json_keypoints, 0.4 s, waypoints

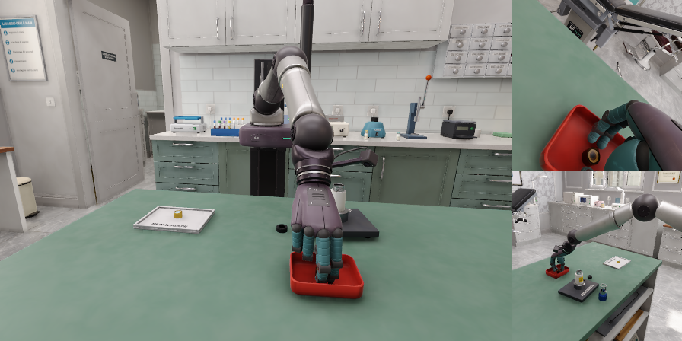R 809 155 862, 0 0 -100, 100 5 0, 29, tips 15 25 125, 24 68 125, 6 69 125, -10 40 62, -22 40 57. Camera 1222 89 1131, -96 -11 -25, -11 99 1
{"arm": {"points": [808.7, 155.0, 981.6, 784.6, 153.4, 861.6, 833.0, 156.1, 861.6], "thumb": [14.8, 25.1, 124.6], "index": [23.5, 68.4, 125.4], "middle": [6.4, 68.9, 125.4], "ring": [-10.0, 39.6, 62.2], "little": [-21.7, 39.6, 57.1]}}

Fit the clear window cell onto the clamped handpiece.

{"arm": {"points": [807.2, 152.6, 1003.4, 783.0, 151.0, 883.3, 831.7, 153.7, 883.4], "thumb": [14.9, 25.3, 124.6], "index": [23.5, 68.8, 125.2], "middle": [6.3, 69.3, 125.1], "ring": [-10.0, 39.7, 65.5], "little": [-21.4, 39.4, 59.4]}}
